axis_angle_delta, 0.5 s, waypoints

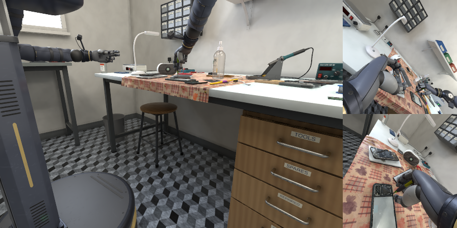R 586 -149 817, 9 15 -98, 56 81 17, 23, tips 15 28 124, 24 66 125, 6 66 125, -10 40 66, -22 39 59. L 470 230 905, 29 -96 0, -96 -29 0, 35, tips 15 -22 124, 24 -72 125, 6 -72 125, -10 -40 66, -22 -39 59. Base. Camera -222 -693 856, 77 56 -29, 59 -81 0

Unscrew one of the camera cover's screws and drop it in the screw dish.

right position: -0.4 0.1 -1.0; rotation: 0.01 0.03 -1.00 20.4; gripper: 2.3; thumb: 0.0 0.0 0.0; index: 0.0 0.0 0.0; middle: 0.0 0.0 0.0; ring: 0.0 -0.1 0.0; little: 0.0 0.0 0.0
left position: 0.2 0.0 -0.1; rotation: 0.11 0.46 0.88 0.4; gripper: 3.5; thumb: 0.0 -0.1 0.0; index: 0.0 0.0 0.0; middle: 0.0 0.0 0.0; ring: 0.0 0.0 0.0; little: 0.0 0.0 -0.1
base: 0.0 0.0 0.1
